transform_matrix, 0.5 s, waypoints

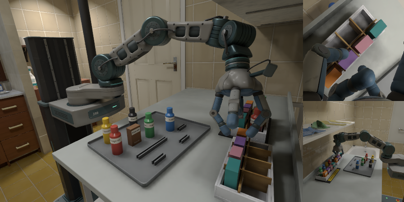R 747 42 103, 17 -38 -91, -98 -12 -13, 34, tips 0 -26 157, 126 0 136, 0 26 157, 24 0 99. Base. Camera 808 -384 315, -60 74 -30, 79 61 -6
matrix: 0.059 -0.984 0.167 0.747 -0.916 -0.120 -0.383 0.042 0.397 -0.131 -0.909 0.103; gripper: 0.034; thumb: 0.000 -0.026 0.157; index: 0.126 0.000 0.136; middle: 0.000 0.026 0.157; ring: 0.024 0.000 0.099
base: 0.000 0.000 0.000

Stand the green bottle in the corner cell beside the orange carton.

matrix: 0.336 -0.898 0.285 0.554 -0.771 -0.436 -0.464 0.036 0.541 -0.064 -0.839 0.136; index: 0.127 0.000 0.135; middle: 0.000 0.026 0.158
